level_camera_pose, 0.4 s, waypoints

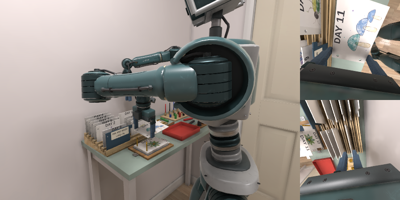R -133 237 1056, 0 100 0, -74 0 67, 17. L -33 342 810, 0 99 12, 70 9 -71, 104. Base. Camera 452, 0 23 97, 100 1 0
R467559514500600500426500567017 L492586452500599512570509429104 B500500500

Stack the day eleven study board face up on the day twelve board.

R467565514 L491590452500599511570508429096
